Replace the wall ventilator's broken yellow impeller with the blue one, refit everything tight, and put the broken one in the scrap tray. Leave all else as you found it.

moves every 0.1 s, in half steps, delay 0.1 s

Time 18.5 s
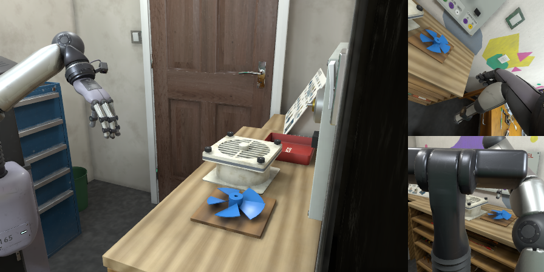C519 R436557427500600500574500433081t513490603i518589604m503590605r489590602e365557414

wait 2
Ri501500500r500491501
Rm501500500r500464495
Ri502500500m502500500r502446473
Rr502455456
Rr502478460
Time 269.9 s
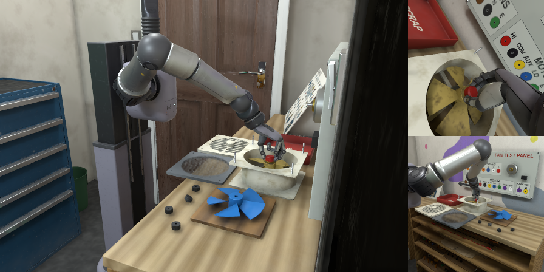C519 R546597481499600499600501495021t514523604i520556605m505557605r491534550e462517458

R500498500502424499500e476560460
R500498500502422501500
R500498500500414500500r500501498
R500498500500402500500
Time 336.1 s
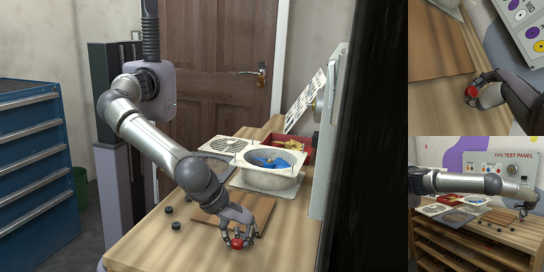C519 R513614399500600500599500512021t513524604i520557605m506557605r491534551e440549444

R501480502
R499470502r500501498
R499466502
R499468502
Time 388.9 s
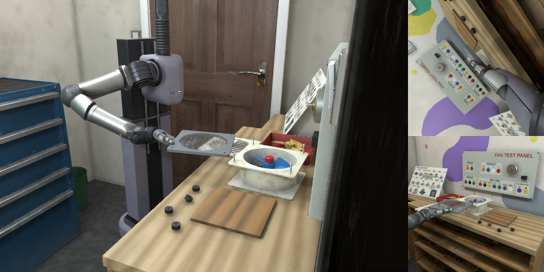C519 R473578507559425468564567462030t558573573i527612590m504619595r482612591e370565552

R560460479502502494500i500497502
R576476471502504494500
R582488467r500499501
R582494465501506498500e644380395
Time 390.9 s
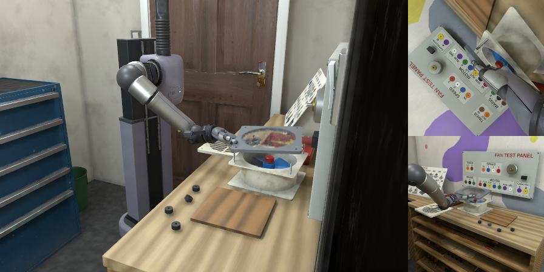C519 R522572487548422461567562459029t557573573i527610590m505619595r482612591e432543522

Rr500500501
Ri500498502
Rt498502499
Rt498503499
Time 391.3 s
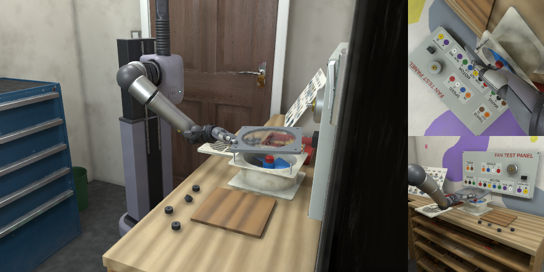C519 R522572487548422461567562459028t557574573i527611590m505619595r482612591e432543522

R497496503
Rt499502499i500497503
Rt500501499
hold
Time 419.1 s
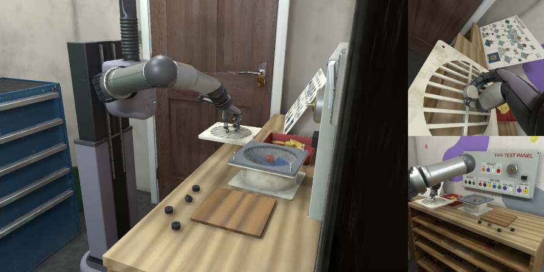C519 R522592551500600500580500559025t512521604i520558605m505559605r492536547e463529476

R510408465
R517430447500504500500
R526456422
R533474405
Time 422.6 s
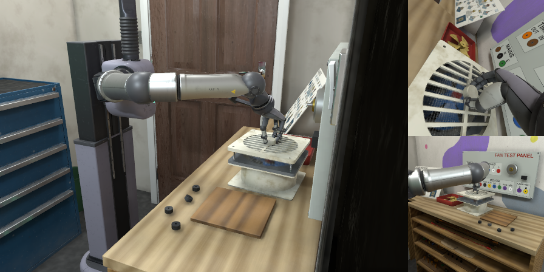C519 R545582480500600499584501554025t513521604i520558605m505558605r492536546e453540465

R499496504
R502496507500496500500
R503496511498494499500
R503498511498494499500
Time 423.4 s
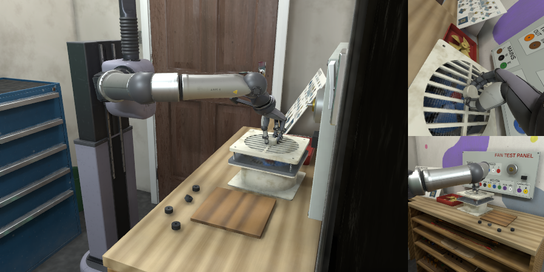C519 R546583481500600499582501557025t513521604i520558605m505559605r492536546e455540466

R497506503
R497506503
R498506501
R499504502
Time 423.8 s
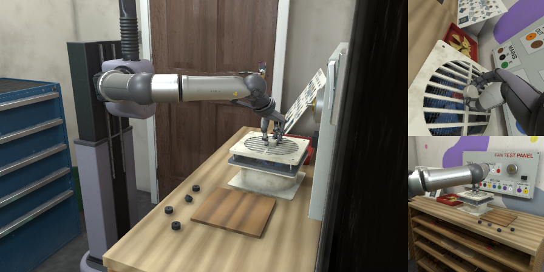C519 R546584481500600499582501557025t513521604i520558605m505559605r492536546e454541466

hold
hold
R499504502
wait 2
R499502504500502500500
R499500504500506500500
hold
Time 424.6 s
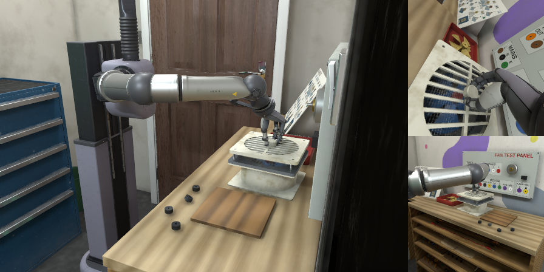C519 R546584481500600499583500556025t512521604i520558605m505559605r492536546e454541466

hold
Rt503519494m500491497
hold
R499502502
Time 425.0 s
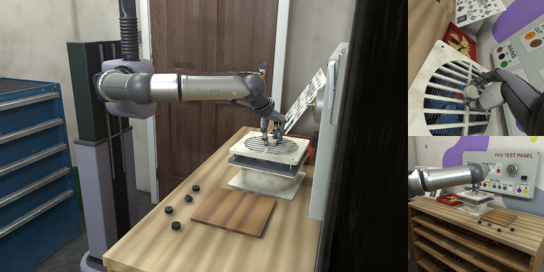C519 R546584481500600499584500554025t512521604i520558605m506559605r492536546e454541465

R499504502
hold
hold
hold
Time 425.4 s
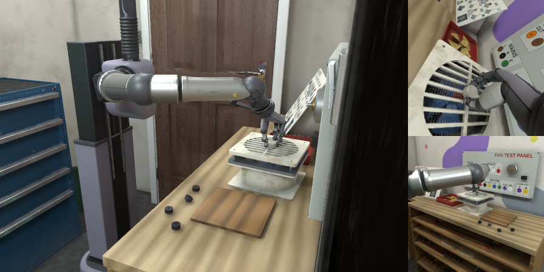C519 R546585481500600499584501554025t513521604i520558605m506559605r492536546e454541465

hold
hold
R498504501
R498510501498500499500
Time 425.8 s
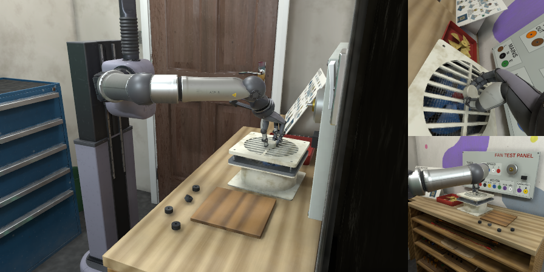C519 R546585481500600499584500554025t513521604i520558605m506559605r492536546e454541465

R498518501
R499518504
R499518504
R495512505
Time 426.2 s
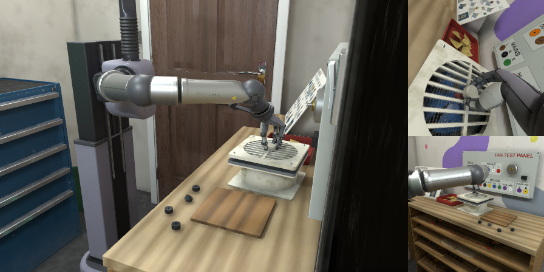C519 R546589481500600498584501554025t513521604i520558605m506559605r492536546e454542465

R480506511501496498500
R464500519501494498500e470508479
R444498530500492500500
R435496534500492500500
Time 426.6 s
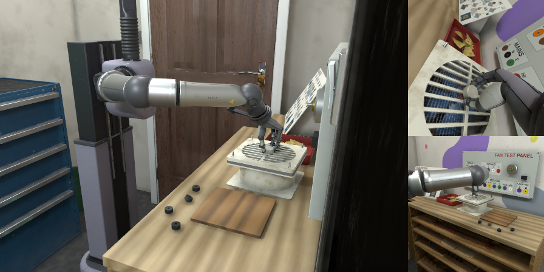C519 R543590483501600498583500556025t513521604i520558605m506559605r492536546e449543462

R430496536500492500500
R432496535500492500500
R434498536499492502500
R437498532499492502500
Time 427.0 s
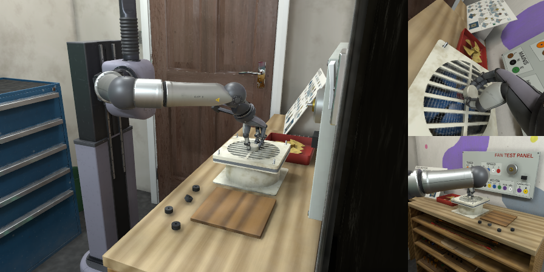C519 R531590488502600498580500560025t513521604i520558605m506559605r492536546e440542458

R444498528
R456498523502494501500
R478496513500498500500
R496496505
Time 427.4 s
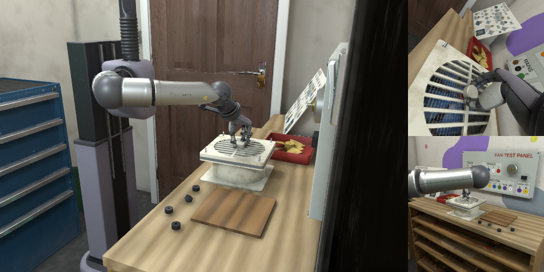C519 R522590493501600498578500563025t513521604i520558605m506559605r492536546e434541456

R506496500500502500500
hold
R502498501
hold
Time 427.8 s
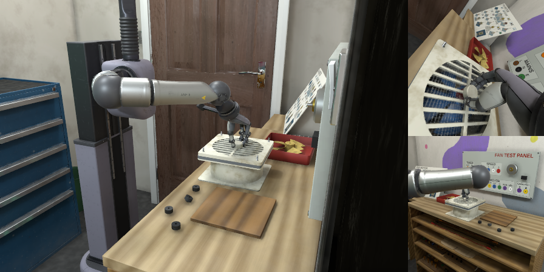C519 R522590493501600498578500563025t513521604i520558605m506559605r492536546e434541456

hold
R502498501500502500500t502510497i499495499m499495498
Rt499500500i500499500m500499500
R501492502t500499500i500502500m500502500
R499486502t500498500i500503500m500503500
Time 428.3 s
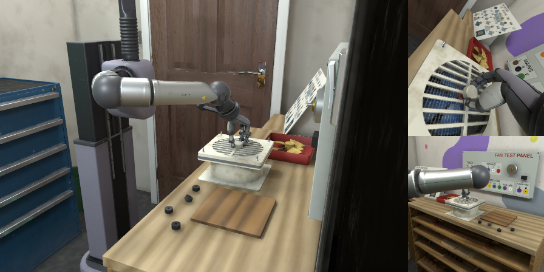C519 R522590493501600499579500562028t513519605i521559605m506559605r492536546e434541456

R499478502500498500500i500503500m500503500
R497470497500500500500
R481464470500506500500t500499500i499500500r500499502e473502492
R464460436499514502500r500498505
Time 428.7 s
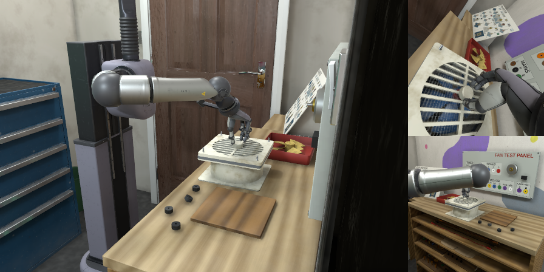C519 R522585491501600499579500561031t513518604i520562605m506562605r492536547e433540456

R447468408499518502500r500498507
R440478396500520500500
R439490392500520500500r500500504
R437496389500518500500
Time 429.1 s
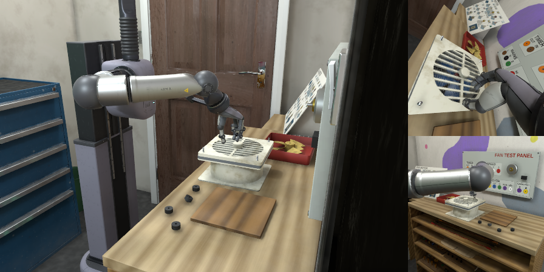C519 R511581473501600499586500552032t513517604i520561605m506562605r492534554e419542453

R438498387500518500500r500500502
R436500387499520502500
R437498385499520502500
R437498385499520502500
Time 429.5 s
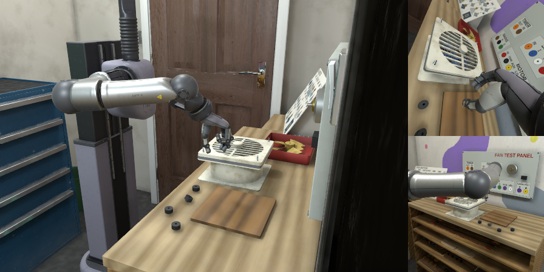C519 R500581452500600499591500541032t513517604i520561605m506562605r492534555e407544453

R436498387500520500500
R437502389500520500500
R442514395500520500500
R448530404499518502500
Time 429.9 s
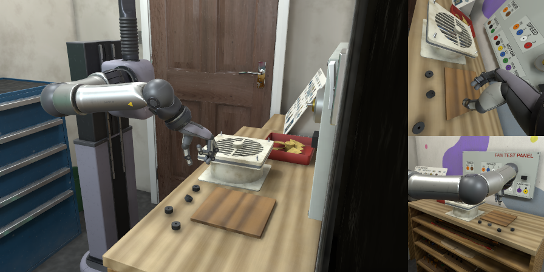C519 R489582432501600500596500529032t513517604i520561605m506562605r492534556e401546454

R454552419499520502500
R461572431500520500500
R468596443500520500500
R475606456500518500500
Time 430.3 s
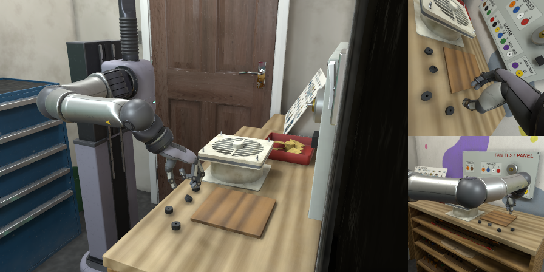C519 R481594418500600500598500518032t513517604i520561605m506562605r492534556e399549455

R485586473
R493554488498506499500
R498526499
R499510502
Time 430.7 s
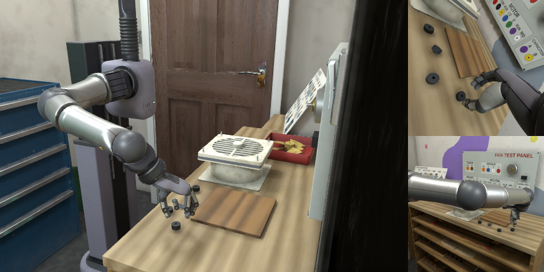C519 R479606414500600500599500512032t513517604i520561605m506562605r492534556e399550454

hold
R501500502
hold
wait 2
R495520505
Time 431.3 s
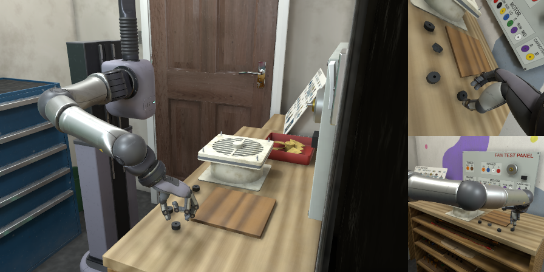C519 R479607414500600500599500512032t513517604i520561605m506562605r492534556e399550454

R492538508
R492540506
R496524505
R499510502
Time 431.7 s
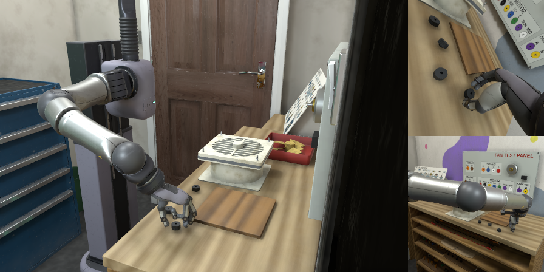C519 R478613415500600500599500512032t513517604i520561605m506562605r492534556e399551454

R499502502
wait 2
R499498502500502500500t500508500i500492500m500491500
Rt500502500i500499500m500499500
Rt500507499i500497500m500496499r500500499
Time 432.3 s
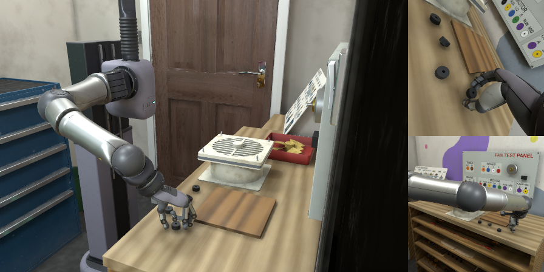C519 R478613415500600500599500512025t513520604i520558605m506558606r492534556e399551454

Rt500504500i500495500m500494500r499500500
Ri500496500m500495500r499500500
Rt499503500i500495500m500495500r500500501
Rt500501499i500500499m500499499r501500500
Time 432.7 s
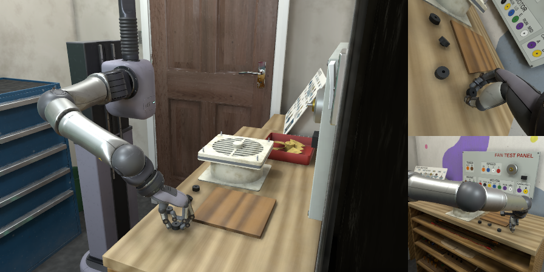C519 R478613415500600500599500511018t513524605i520554605m506554606r491534555e399551454

Rt500506498i500498499m500497498r501500499
R499496502500498500500t501511497i499496499m499495498r500500497
R499494502t501512497i499495499
R500486500i499494499m499494498r500500497
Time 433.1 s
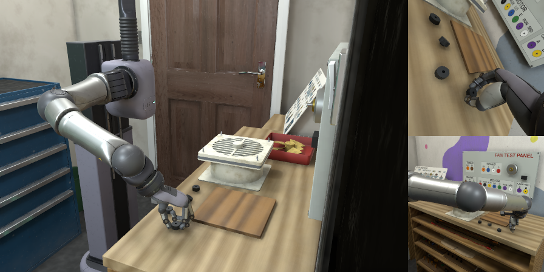C519 R478613415500600500599500512016t513525604i520553605m505554605r492534554e399551454

R500480500t500507498i500495499m500495498
R499472502r500500498
R501466502r500500498
R501468502t500508498i499496499r500500498
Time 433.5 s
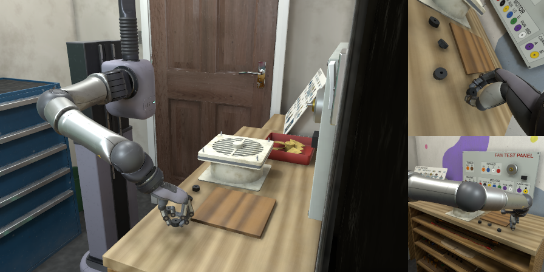C519 R478610415500600500599500512015t513525604i520552605m505554605r492534551e398550455

R501476502
R499486502r500501498
R499492502
hold
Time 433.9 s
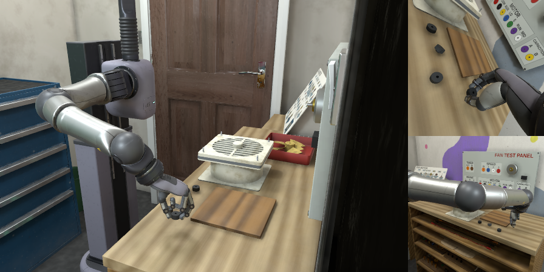C519 R478606415500600500599500512016t513525604i520552605m505554605r492534549e397550455

hold
Rm500496499r500501499
hold
hold
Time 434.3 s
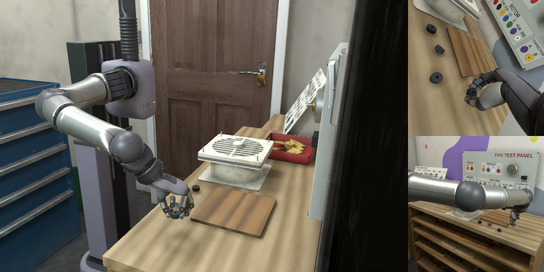C519 R478606415500600500599500512016t513525604i520553605m505554605r492536548e397550455

R501500502
hold
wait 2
R510480538499462502500
R520462576499426502500
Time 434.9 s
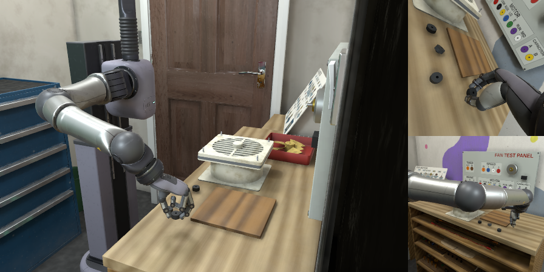C519 R478606415500600500599500513016t513525604i520553605m505554605r492536547e398550455

R529448604500398500500e540490490
R529446612500392500500t501510497i499495498m500495498r500501499e549490489
R527446611502390501500t501511497m500494498e560488492
R527446611502390501500t502512497i499494498
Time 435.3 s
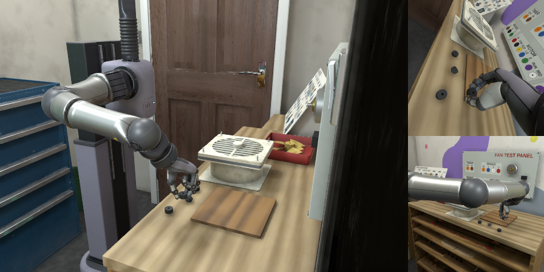C519 R483597433500600499574501567015t513525604i519552605m505554605r492536547e406548453

R527446611502390501500
R527444611502390501500
R527444611501390502500t501512496
R528444609500390500500
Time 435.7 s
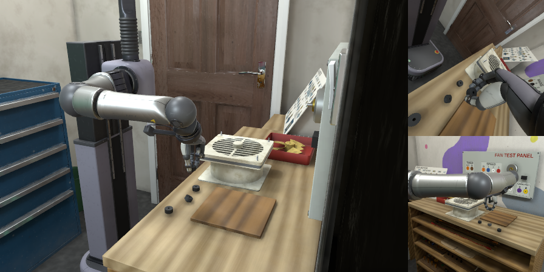C519 R487588452500600500515500599015t513525604i519552605m505553605r492537547e420544453

R526448607500390500500t500508498i500496499m500496499e593478517
R525456604500392500500t500507498m500496498e593476524
R524476600501392502500t500509498i499495499m500495498e590460533
R522496591501398502500t500511497i499494498m500494497e586448541
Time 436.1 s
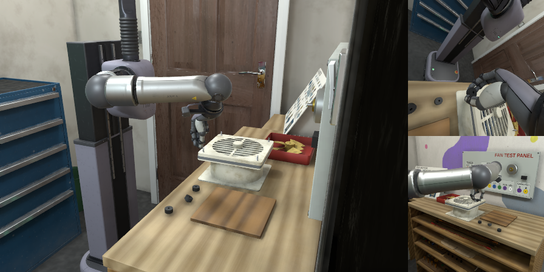C519 R492579471500600500449500586015t513525604i520553605m505554605r492537547e436538457

R514512562500430500500t500512497e555456532
R506520531500466500500t501512496e526476518
R498518508e507488506
R498510499t501508498i499497499m500496499e501494502
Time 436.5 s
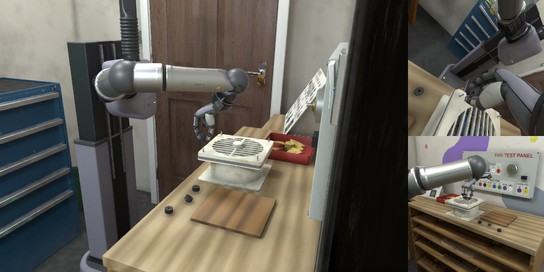C519 R495581481499600500419500559015t513525604i520552605m506553605r492537547e444532461

R500504500i499496499e499494502
R501500502
hold
hold
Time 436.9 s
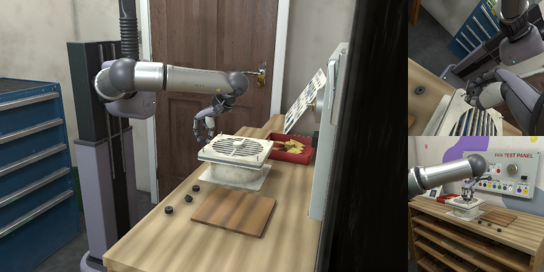C519 R495583481499600500419500559016t513525604i520552605m506554605r492537547e444532462

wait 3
R495504503
R493510504
R495512505
R497510503
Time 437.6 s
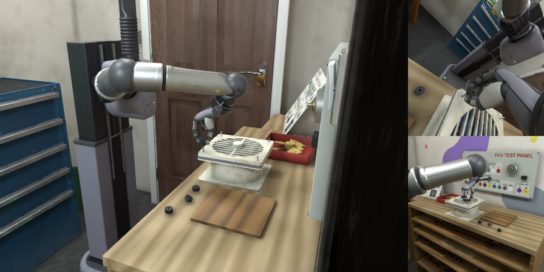C519 R494584481499600500419500559016t513525604i520552605m506554605r492537547e443532461

R499508504
R499508502
R499506502
R499506502
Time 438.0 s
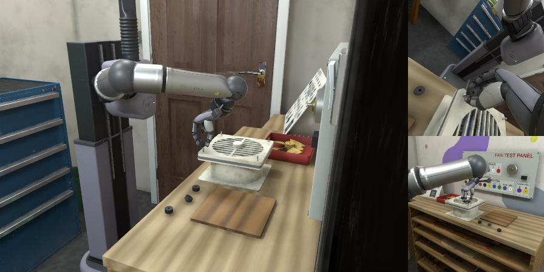C519 R494586481499600500419500559016t513525604i520552605m506554605r492537547e443533461

R499506502
R499508502
hold
hold
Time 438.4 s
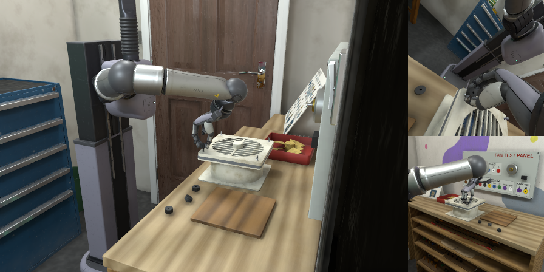C519 R494587481499600500419500559016t513525604i520552605m506554605r492537547e443533461

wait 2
R499502504
R499504504
R499506502500502500500
R499506502
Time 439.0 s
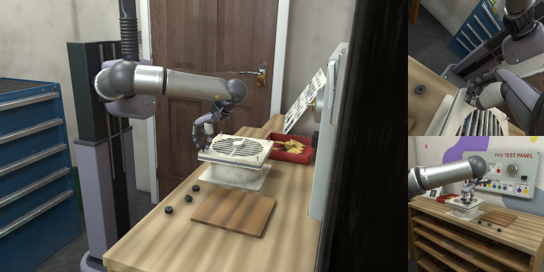C519 R494588481499600500420500559016t513525604i520552605m506553605r492537547e443533461

R499508502
R499506504501510498500
R499504504501544498500
R499500504500584500500t501510497
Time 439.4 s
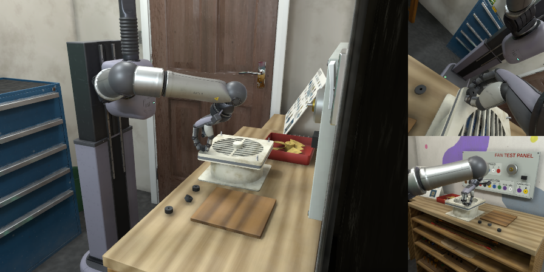C519 R494589481500600500422500563016t513525604i520552605m506553605r492537547e442534460

R499500504500612500500
R499500502500620500500
R499498502500622500500t502511497i499495498e402520473
R499498502500622500500t502512496m499495498
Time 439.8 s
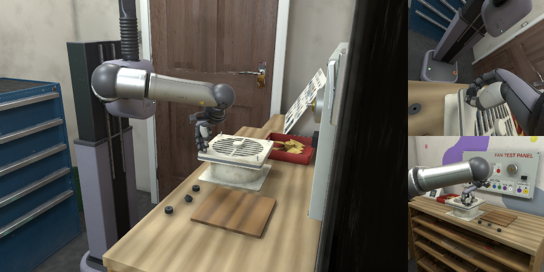C519 R494589481500600500478500598015t513525604i520552605m506553605r492537547e428535455

R501500502500624500500t502511497
R501500502500624500500t502509498i500496499m500496499
R501498502500622500500t502510497i499495498m500495498
R501498502502620499500t501511497i499494498
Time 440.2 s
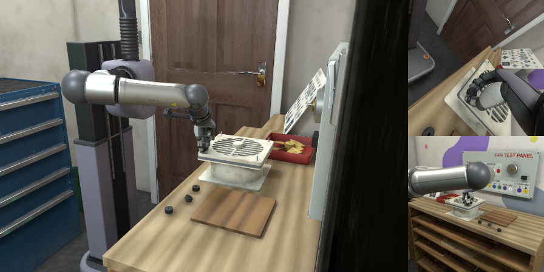C519 R494590481499600499552501586015t513525604i520553605m505554605r492537547e410539454

R501498502502616499500t501512497i499493498m500494498
R501498502501614498500
R501498502501610498500
R501498502501610498500
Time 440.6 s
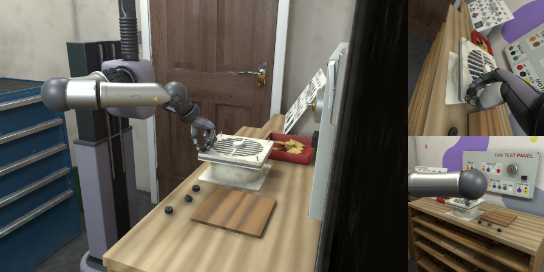C519 R494590481499600500595501531015t513526604i520552605m506554606r492537547e401543454

R501500502500614500500
R502500501500618500500e553464496
R500498500500620500500
R500498500498622499500
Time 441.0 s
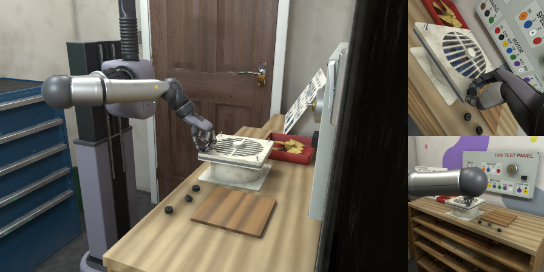C519 R494590482499600500593501462015t512526604i520552605m506554606r492537547e408538454

R500498500498624499500
R500500500498626499500
R500498500498626499500t502507498i499495499m499495498
R499498502498624499500
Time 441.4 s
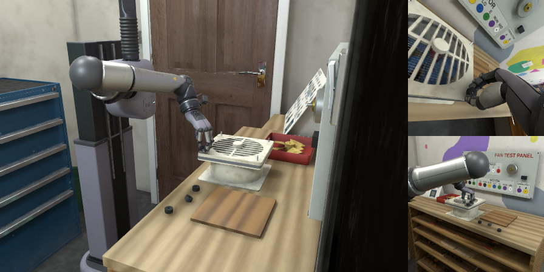C519 R494590481499600501540501409015t513526604i520553605m506554606r492537547e429526458

R499500502498622499500t502509497i499495498e596456552
R499500504498616499500t501512496i498494498e579444559
R499498502498580499500t501513496m500495498e551452549
R499498502498540499500
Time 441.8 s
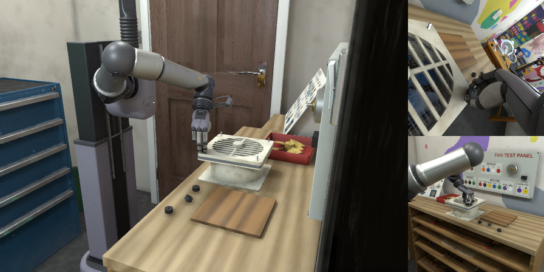C519 R494590481500600500469500405015t514525604i520553605m505553605r492537547e444518468

R498498501500512500500t501510497i499494498m500496498
Rt500507498i500495498m500497499
Rt500508498
R499498502500498500500t500507498i499496499
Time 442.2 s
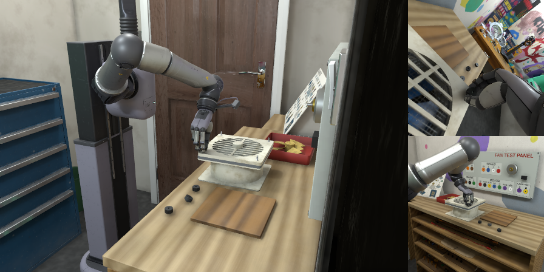C519 R494590481499600500459500409015t514525604i520552605m505553605r492537547e445517469

R499498502500490500500t500503500i499499500m500499500
R499498502500474500500t500499500i499501500m500501500
R498498501501438498500t500498500i500502500m500502500
R499500502501402498500t500497500i500503500m500504500e436502470
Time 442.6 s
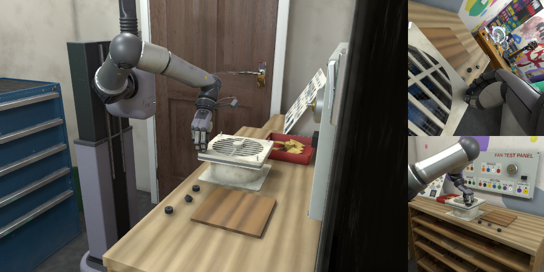C519 R494590481500600500474500403018t514523604i519554605m505554605r492537547e442516468

R499498504500378500500t500497500i500504500m500504500
R499498504500370500500i500503500e393532452
R499498504500368500500t499499500i500502500m500502500r500499502
R499498504500368500500t499499500i500501500r500499504
